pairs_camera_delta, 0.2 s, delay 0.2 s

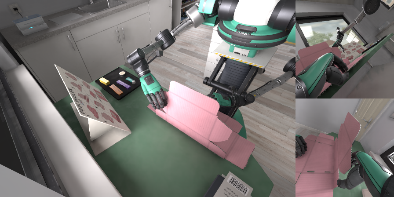R 59 6 705, 31 69 66, 36 56 -75, 59, tips 15 10 125, 21 84 125, 4 85 125, -12 85 122, -28 87 109. L 294 35 824, -76 47 44, 65 53 55, 4, tips 15 -38 123, 20 -57 125, 4 -58 125, -12 -53 121, -28 -55 110. Base. Camera 643, -9 -70 -71

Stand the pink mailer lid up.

R: position x=+1 y=+26 z=+9 rotation rx=-0.7 ry=-14.8 rz=-8.8 grip=+1 thumb thumb_x=+0 thumb_y=+0 thumb_z=+0 index index_x=+1 index_y=+0 index_z=+0 middle middle_x=+0 middle_y=+0 middle_z=+0 ring ring_x=+0 ring_y=+0 ring_z=+0 little little_x=+0 little_y=+0 little_z=+0 | L: position x=+0 y=+2 z=+3 rotation rx=+0.2 ry=+0.9 rz=-0.7 grip=-3 thumb thumb_x=-1 thumb_y=-17 thumb_z=-6 index index_x=-1 index_y=+15 index_z=-6 middle middle_x=+1 middle_y=+9 middle_z=-4 ring ring_x=+1 ring_y=+5 ring_z=-2 little little_x=+0 little_y=+0 little_z=+0
